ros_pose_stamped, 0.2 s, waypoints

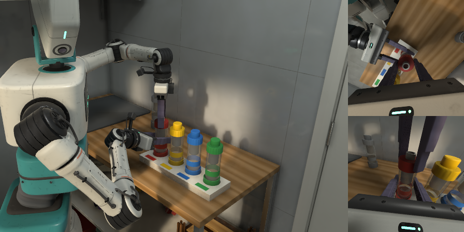R 426 208 946, 76 57 -31, 60 -80 0, 50. L 418 202 1021, 1 0 -100, 26 96 0, 56. Camera 187 -981 1547, 21 90 -38, 98 -22 4
right_pose: {position: {x: 0.4263, y: 0.2083, z: 0.9458}, orientation: {x: -0.768, y: -0.258, z: -0.555, w: 0.186}}
right_gripper: {position: 0.0505}
left_pose: {position: {x: 0.4177, y: 0.2019, z: 1.0213}, orientation: {x: 0.133, y: 0.991, z: -0.002, w: 0.003}}
left_gripper: {position: 0.0557}

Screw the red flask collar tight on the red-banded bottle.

right_pose: {position: {x: 0.4258, y: 0.2087, z: 0.9459}, orientation: {x: -0.764, y: -0.269, z: -0.554, w: 0.194}}
right_gripper: {position: 0.0384}
left_pose: {position: {x: 0.4165, y: 0.2025, z: 1.0213}, orientation: {x: 0.147, y: 0.989, z: 0.002, w: 0.001}}
left_gripper: {position: 0.0707}
